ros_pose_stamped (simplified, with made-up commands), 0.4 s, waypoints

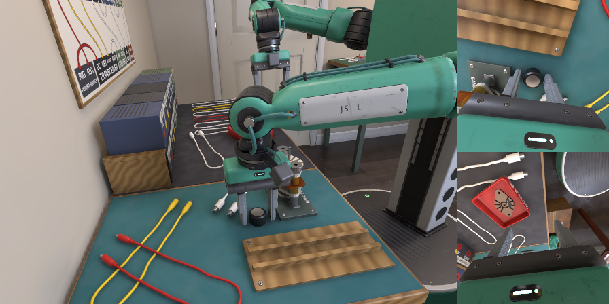R 494 -197 138, 7 26 -96, -96 29 1, 80. L 756 145 16, 0 1 -100, 96 -29 0, 44. Base. Camera 956 490 359, -35 -82 -46, -90 43 -7
right_pose: {position: {x: 0.4939, y: -0.1967, z: 0.1383}, orientation: {x: -0.590, y: 0.796, z: 0.084, w: 0.106}}
right_gripper: {position: 0.0796}
left_pose: {position: {x: 0.7565, y: 0.1451, z: 0.0160}, orientation: {x: -0.803, y: -0.596, z: 0.000, w: 0.003}}
left_gripper: {position: 0.0444}
base: {forward: 0.0000, left: 0.0000, turn_left: 0.000}

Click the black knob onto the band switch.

right_pose: {position: {x: 0.4940, y: -0.1967, z: 0.1383}, orientation: {x: -0.590, y: 0.796, z: 0.084, w: 0.106}}
left_pose: {position: {x: 0.7569, y: 0.1452, z: 0.0173}, orientation: {x: -0.803, y: -0.596, z: 0.000, w: 0.003}}
left_gripper: {position: 0.0234}
base: {forward: 0.0001, left: 0.0000, turn_left: 0.000}
